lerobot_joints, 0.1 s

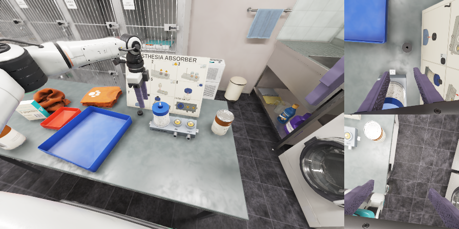R joints -19 136 38 95 -46 95 -150, 404 -308 355, 0 0 -100, 0 -100 0, 128. L joints 100 35 -101 68 -80 88 -51, 576 258 128, -1 -1 -100, 99 11 -1, 56. Torso joints 392. Base. Camera 149 17 504, 69 15 -71, 21 -98 0
{"right_j1.pos": -19.0, "right_j2.pos": 136.3, "right_j3.pos": 38.4, "right_j4.pos": 94.8, "right_j5.pos": -45.9, "right_j6.pos": 95.3, "right_j7.pos": -149.5, "right_grip.pos": 100, "left_j1.pos": 99.5, "left_j2.pos": 34.8, "left_j3.pos": -101.5, "left_j4.pos": 67.9, "left_j5.pos": -80.1, "left_j6.pos": 87.5, "left_j7.pos": -51.4, "left_grip.pos": 44, "t1.pos": 391.9, "forward.pos": 0.0, "left.pos": 0.0, "turn_left.pos": 0.0}

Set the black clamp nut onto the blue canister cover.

{"right_j1.pos": -19.1, "right_j2.pos": 136.3, "right_j3.pos": 38.4, "right_j4.pos": 94.8, "right_j5.pos": -45.9, "right_j6.pos": 95.3, "right_j7.pos": -149.5, "right_grip.pos": 100, "left_j1.pos": 96.7, "left_j2.pos": 35.9, "left_j3.pos": -102.7, "left_j4.pos": 64.8, "left_j5.pos": -81.4, "left_j6.pos": 84.3, "left_j7.pos": -33.9, "left_grip.pos": 44, "t1.pos": 391.9, "forward.pos": 0.0, "left.pos": 0.0, "turn_left.pos": 0.0}
